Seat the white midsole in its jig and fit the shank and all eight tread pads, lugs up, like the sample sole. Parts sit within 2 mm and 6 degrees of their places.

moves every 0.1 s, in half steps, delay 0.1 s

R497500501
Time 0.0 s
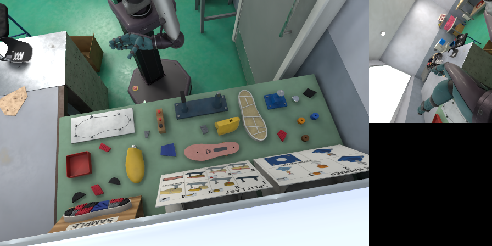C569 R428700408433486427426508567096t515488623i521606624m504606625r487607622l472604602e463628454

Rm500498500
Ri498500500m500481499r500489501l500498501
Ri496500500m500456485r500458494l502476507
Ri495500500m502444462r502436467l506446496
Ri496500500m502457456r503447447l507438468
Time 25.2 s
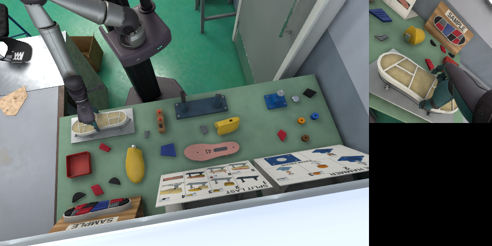C569 R381772356501600500518500402056t515499624i515594625m506545562r490542556l478542550e367643425

hold
hold
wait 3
R504498501
R506498502
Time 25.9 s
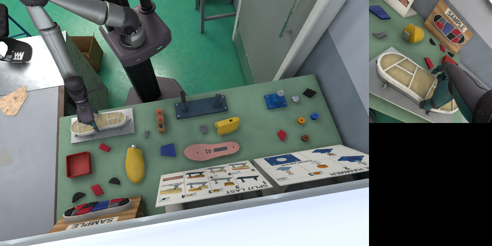C569 R381772356500600500518500402056t515499624i515594625m506545562r490542556l478542550e368643424

hold
hold
R504500501
hold
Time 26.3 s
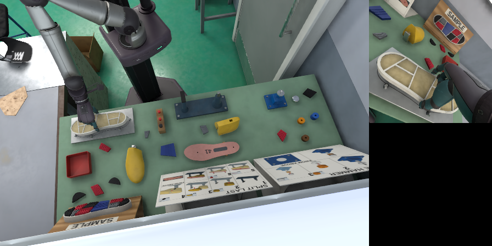C569 R381772356500600500518500402056t515499624i515594625m506545562r490542556l478542550e369642423

hold
hold
R499506502
R499512502e507502477
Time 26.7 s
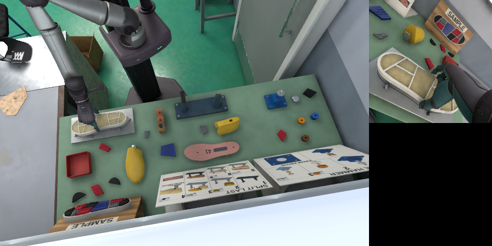C569 R381772356500600500518500402056t515499624i515594625m506545562r490542556l478542550e369642423

R500518500e510504467
R502520501499498502500e511504464
R502520501e511506466
R502518501e510506467
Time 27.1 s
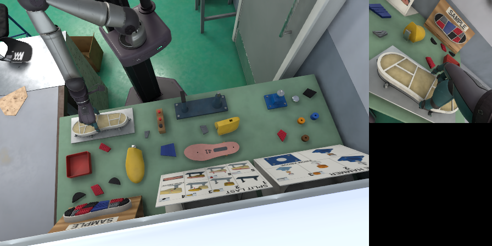C569 R381776357500600500518500402056t515499624i515594625m506545562r490542556l478542550e370643417

R500516500e509506469
R502514501e508506473
Re507504481
R502504501
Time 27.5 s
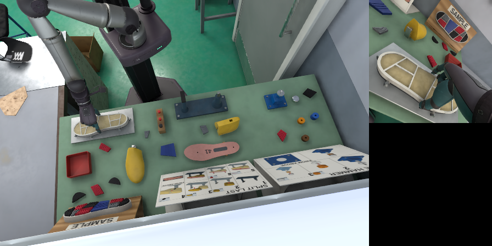C569 R381779356500600499518500402056t515498624i515594625m506545562r490542556l478542550e372644412

hold
hold
Rt502522501i501478501r500501500
Rt500507501i500493501e505500493
Rt500499500i500501500r500499500
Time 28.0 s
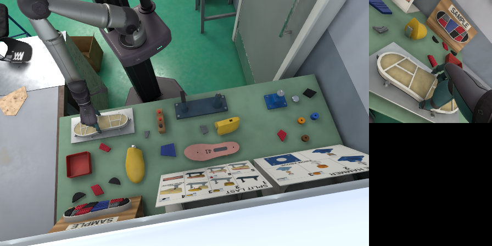C569 R381779356500600500518500402057t515498624i515595625m506545562r490543556l478542550e372644412

Rt500497500i500503500r500499500e508498490
Rt500495500i500505500
hold
Rt500499500i500503500m500499503r500499502l500499501
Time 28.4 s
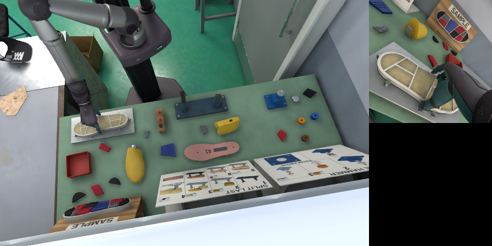C569 R381779356500600500518500402065t515493624i515600625m506545562r490542556l478542550e373644411

Ri500501500m500499506r500499504l500499503
R502496501t500501500l501498506
R502492501m500500506r500499506l500499504e506492500
R502482501m500500506l500499502e516484502
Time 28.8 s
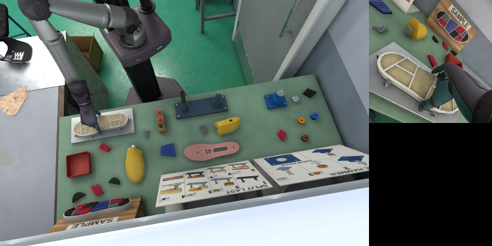C569 R381779356500600500518500402064t515494624i515601625m506544569r491540560l478540555e374644411

R499466502r499500504l500500502e530470507
R500450496499500502500m500500503r499500503e544458508
R499446463496498516500m500500502e572456480
R497454428495494530500r500500502l500500502e603462440
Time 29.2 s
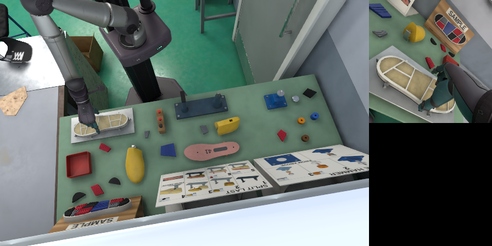C569 R381772355497600499519499402064t515493624i515601625m506544574r490540565l478540557e381637411

R495470404492492538500e616480411
R493484404492492538500e625500399
R492494407493492536500l501500501e633516394
R488498400492492533500e635532397
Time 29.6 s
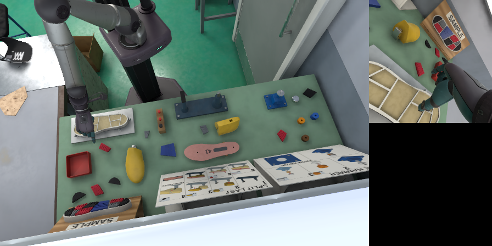C569 R379768339477597495523500403064t515493624i515601625m506544574r490540566l478540559e401636395

R484496377491490529500e620548402
R479498356493488523500l500499501e600566409
R478500342495486519500e576576417
R477504340494486517500e537578430
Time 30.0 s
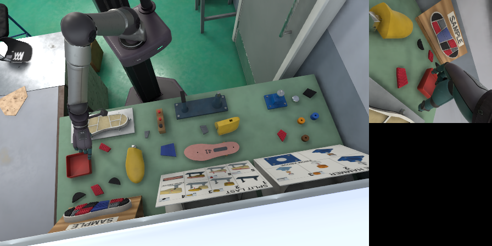C569 R375768315464593489530500405064t515493624i515601625m506544574r490540566l479539560e419646379

R475506339495486513500e495576445
R474506347495488507500e473578453
R473504362500490496500e469584457
R473502377502490488500e478594456
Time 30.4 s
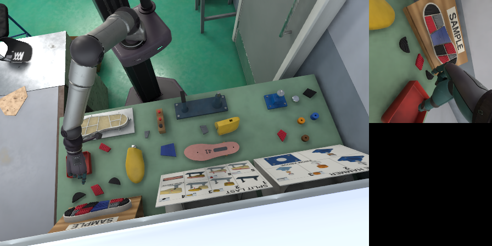C569 R372769288461591484537500407064t515493624i515601625m506544574r490540566l478539560e417659371

R474506392506492483500
R475518405508492484500
R483530432507494486500
R490540464
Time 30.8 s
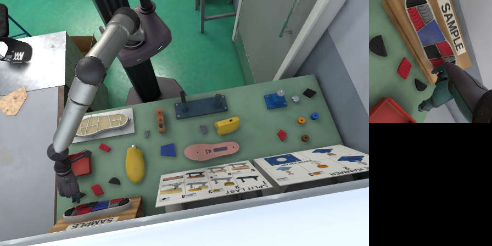C569 R368771270470595487542500409063t515493624i515600626m506544574r490540566l478539560e414677363

R496534488
R499522497
Ri500505499
hold
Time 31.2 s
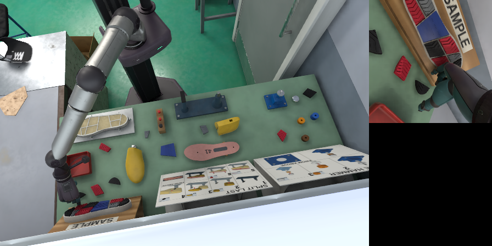C569 R368776269472595487542500409063t515493624i515598626m506544574r490540566l478539560e411683363

Ri500505499
hold
R499502504t500506500i500499499
R491518501t500512500i500491499
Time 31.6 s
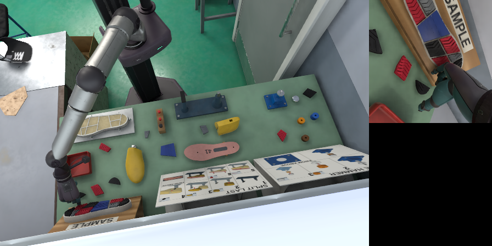C569 R368776269472595487542500409061t515495624i515597626m506544574r490540566l478539560e411683363

R484538498t500512500i500490499
R480546497t500511500i500491499
R484540498t500511500i500490500
R489524502t500509500i500494500
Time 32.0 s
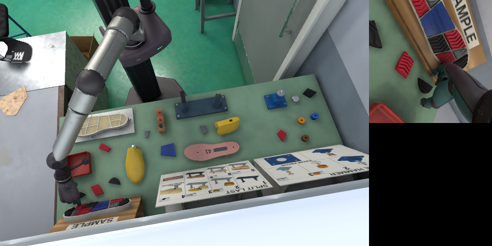C569 R365783268472595487542500409040t515509625i515584625m506544574r490540566l478539560e408690362

R495508502500502500500t500503500i500495500
R499500504t500502500i500498500
Ri500496500
Rt501512498i501486498m500500497r500500497l501501498
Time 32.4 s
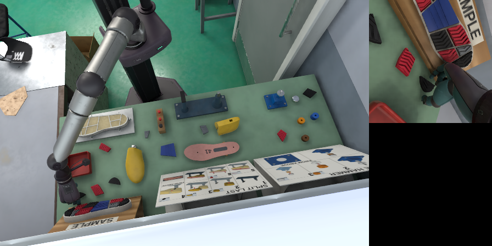C569 R365784268472595487542500409033t515514625i515579625m506544574r490540566l478539560e408691362

Rt502523496i502476495
Rm500500497r500500497l501501497
R499498502i501487497m500500497r500500497l501500497
Rt500506500i500495500m500500497r500500497
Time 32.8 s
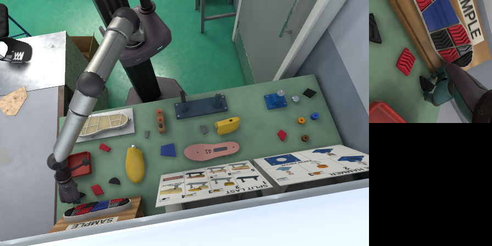C569 R365784268472595487542500409016t515524623i516566623m506544571r490540563l479540557e408691362

Rt500502500i500499501m500500497r500500497l500500498
R500486504t500500501i500500501m500500497r500500497l500500498
R500466506499498502500t500501500i500498500m500500497r500501498l500500498
R497442525495490507500t500501500i500498500l500501498
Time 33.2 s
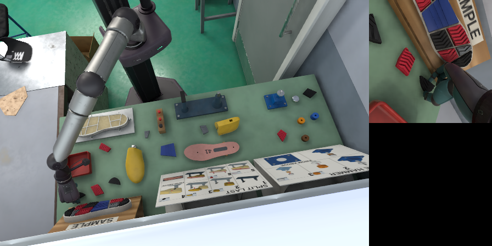C569 R364782268472595487542500409018t515523624i516568625m506544567r490540560l479540554e408689362

R495426558492476516500t500505499i500495499r500502499l500501499e502392524
R492426591485462522500l500501500e484368543
R491440616484452526500i500494499m500500501
R489458633483446523500t500507499i501493499m500501500
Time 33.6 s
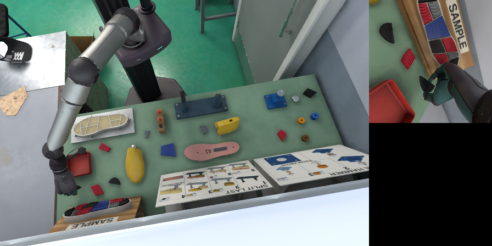C569 R363770280465590475558500418017t515524624i515567625m506544566r490542559l478541553e405669369

R487476644488438515500t500508498i501492498m500501499r500501499l500500499
R483486654491432507500t501509498i502491498m500501498r500501498l500501498
R479490661497428503500t501510498i502490497m500500498
R477494658501430498500t501511498m500500498e412474570
